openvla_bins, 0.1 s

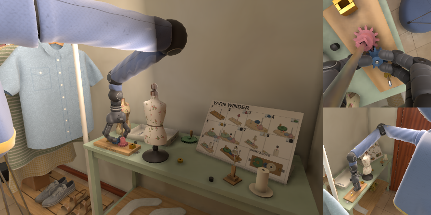R -259 189 1033, -4 97 23, -87 8 -48, 12, tips 0 -21 158, 15 12 160, -15 15 160. Base. Camera 469, -1 -97 -24

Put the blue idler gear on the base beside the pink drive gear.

128 130 128 128 128 128 0 128 128 128 128 128 128 128 128 128 128 128 128
